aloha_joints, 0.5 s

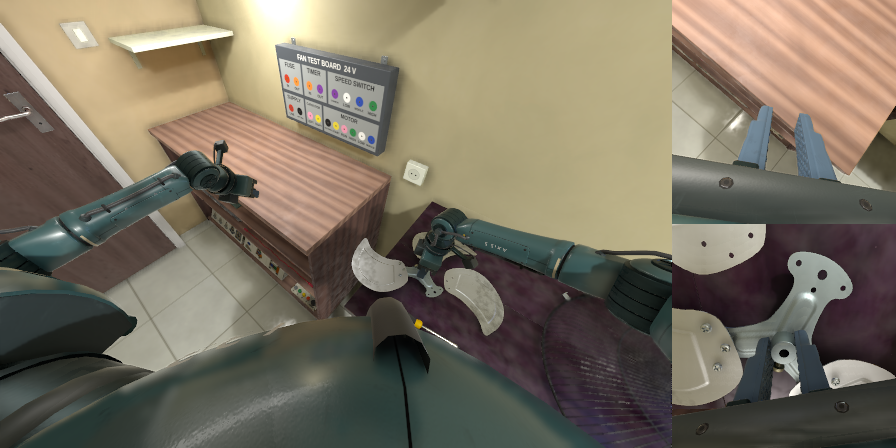R joints 64 29 -95 73 -107 67 155, 496 -170 793, -1 1 -100, -96 29 1, 21. L joints 35 61 -42 102 47 -60 -145, 551 362 958, 61 0 -80, 0 -100 1, 23. Torso joints 471. Base. Head 11 49. Camera 106 15 1396, 65 13 -75, 20 -98 0
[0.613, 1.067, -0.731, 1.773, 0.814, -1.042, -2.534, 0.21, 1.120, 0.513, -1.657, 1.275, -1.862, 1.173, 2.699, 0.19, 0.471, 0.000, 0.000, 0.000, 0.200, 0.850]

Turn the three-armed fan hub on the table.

[0.612, 1.068, -0.731, 1.774, 0.814, -1.041, -2.533, 0.21, 1.178, 0.400, -1.634, 1.037, -1.768, 1.210, 2.144, 0.11, 0.471, 0.000, 0.000, 0.001, 0.201, 0.847]
